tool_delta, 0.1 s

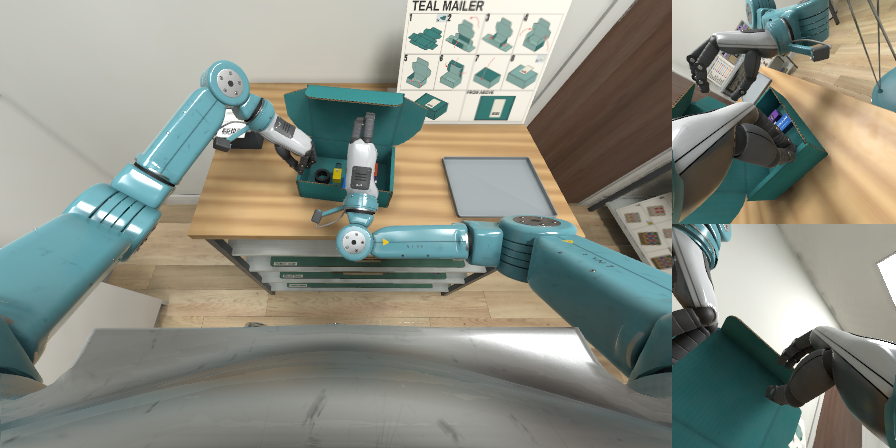R 55 346 390, 16 21 97, 3 -98 21, 38, tips 15 22 124, 21 73 125, 5 77 124. L -87 443 389, 2 100 9, -99 1 16, 0, tips 13 -42 125, 21 -49 125, 4 -49 124. Base. Head 0 62. Camera 526, 0 88 47, 100 0 0

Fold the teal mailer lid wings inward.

R500504494500500500498t500500500i500499500m499495502 L501501505500501500500t503492497i500503498m500501500
